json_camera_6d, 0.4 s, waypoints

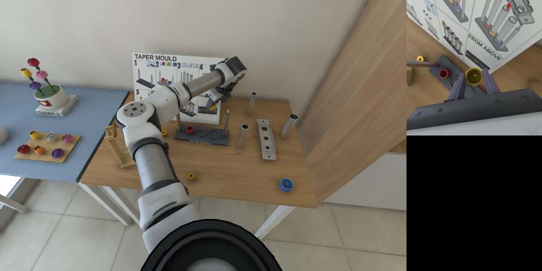R 40 -141 828, -28 35 89, 72 -54 44, 37. Base. Head 6 50. Camera 1458, 0 -64 -77
{"arm": {"position": [0.040, -0.141, 0.828], "rotation": [-0.632, -0.768, 0.103, 0.722, -0.536, 0.436], "gripper": 0.037}, "base": [0.000, 0.000, 0.000], "head": [0.102, 0.872]}

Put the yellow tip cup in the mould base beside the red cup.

{"arm": {"position": [-0.012, -0.071, 0.817], "rotation": [-0.695, -0.717, 0.062, 0.648, -0.586, 0.486], "gripper": 0.034}, "base": [0.000, 0.000, 0.000], "head": [0.101, 0.872]}
